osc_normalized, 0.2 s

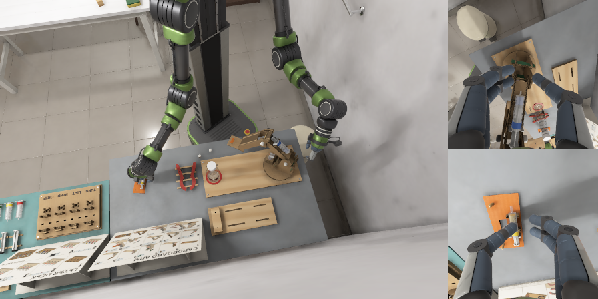R 191 -649 838, 0 1 -100, 66 75 1, 20, tips 0 -19 145, 12 18 147, -12 18 147. L 645 -23 1065, 3 -6 -100, 55 -84 7, 30, tips 0 24 145, 12 -23 146, -12 -23 146. Base. Camera 721 -547 2096, -29 23 -93, 64 77 -1

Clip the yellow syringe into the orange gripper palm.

[0.000, 0.000, 0.000, 0.000, 0.000, 0.000, 0.68, 0.000, 0.000, 0.000, 0.000, 0.000, 0.000, 0.000, 0.000, 0.000, 0.000, 0.000, 0.000, 0.000, 0.000, 0.000, 0.53, 0.000, 0.000, 0.000, 0.000, 0.000, 0.000, 0.000, 0.000, 0.000, 0.000, 0.000, 0.000]
